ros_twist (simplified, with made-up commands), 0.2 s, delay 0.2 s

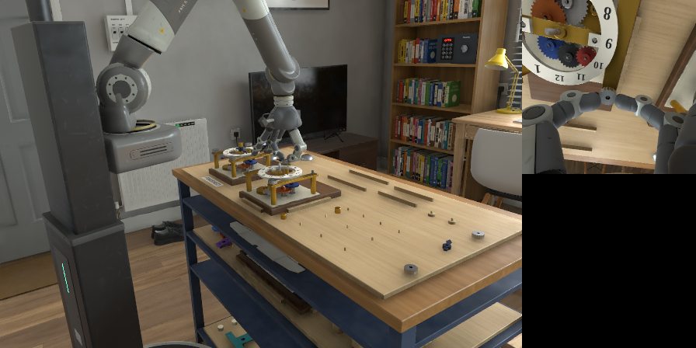R 519 -94 110, 0 0 -100, 4 100 0, 18, tips 0 -23 158, 30 122 160, 0 18 160, -30 117 164. Base. Camera -376 -1000 461, 63 72 -30, 74 -67 -5

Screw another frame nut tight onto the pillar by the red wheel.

twist: {linear: {x: 0.003, y: -0.002, z: 0.000}, angular: {x: 0.01, y: 0.01, z: -2.20}}
gripper: {position: 0.003}
thumb: {thumb_x: 0.000, thumb_y: 0.006, thumb_z: -0.002}
index: {index_x: 0.000, index_y: -0.008, index_z: 0.004}
middle: {middle_x: 0.000, middle_y: -0.005, middle_z: -0.002}
ring: {ring_x: 0.000, ring_y: -0.004, ring_z: 0.005}
cmd_vel: {linear: {x: 0.000, y: 0.000}, angular: {z: 0.00}}
